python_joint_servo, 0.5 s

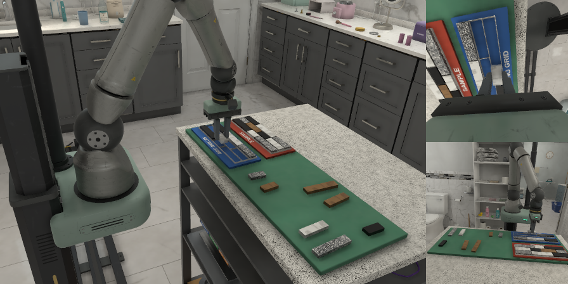R joints 13 24 34 124 -22 37 -52, 432 113 61, 0 0 -100, -100 4 0, 22. Torso joints 524. Base. Camera -64 -863 643, 38 79 -49, 91 -42 2
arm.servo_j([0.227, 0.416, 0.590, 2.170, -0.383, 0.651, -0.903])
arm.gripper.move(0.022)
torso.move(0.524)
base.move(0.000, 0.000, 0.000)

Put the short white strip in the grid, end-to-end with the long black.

arm.servo_j([0.202, 0.434, 0.600, 2.165, -0.404, 0.647, -0.920])
arm.gripper.move(0.000)
